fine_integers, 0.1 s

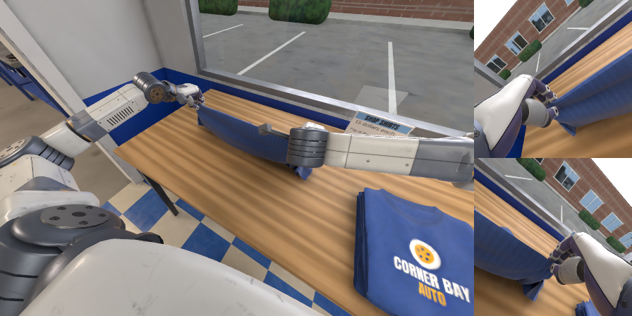R 545 -12 166, 34 -5 -94, 93 -14 35, 0, tips 12 51 120, 21 56 124, 2 58 125, -13 52 122, -27 54 109. L 612 428 166, 35 -5 -93, -92 14 -36, 0, tips 16 -45 122, 22 -60 126, 3 -57 125, -13 -53 122, -28 -54 109. Base. Head 24 49. Camera 122 32 531, 60 27 -75, 41 -91 0
54499,-1185,16627,21596,18673,3317,0,1159,5068,11975,2098,5586,12437,229,5777,12522,-1259,5185,12194,-2741,5444,10932,61158,42761,16614,-18754,21767,-3949,0,1644,-4463,12237,2161,-5964,12591,321,-5713,12494,-1274,-5265,12192,-2806,-5440,10945,0,0,0,4198,8503

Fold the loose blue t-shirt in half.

52611,-923,14920,21686,18734,3199,0,2062,7841,10144,1979,3566,11436,426,4599,11905,-1260,5178,12195,-2743,5438,10933,59175,42978,14906,-18848,21872,-3837,0,2120,-7996,10015,1945,-3433,11437,441,-4606,11934,-1260,-5269,12162,-2798,-5436,10946,-1,-3,0,4172,8495
